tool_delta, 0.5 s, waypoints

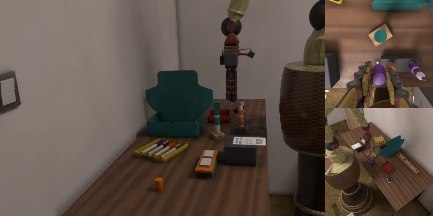R 272 331 1389, -1 100 -1, 25 2 97, 23. Base. Camera 531, -2 26 97, 100 7 0

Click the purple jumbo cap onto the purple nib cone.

R465602493498500504487 B500500500
